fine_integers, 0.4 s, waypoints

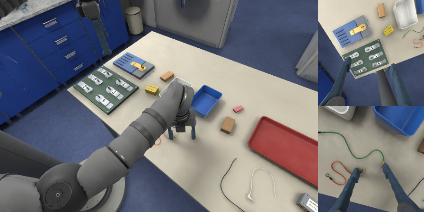R 700 -124 21, 9 -3 -100, 94 -34 9, 76. L 502 267 268, 0 0 -100, 0 -100 0, 124. Camera 572 -375 617, 11 58 -81, 95 -29 -8
70046,-12381,2095,25102,17570,800,7586,50183,26720,26847,31400,17,22,12400

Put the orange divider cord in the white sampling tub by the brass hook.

67301,-11651,713,25777,17897,45,2050,50244,26678,26825,31411,12,13,12400
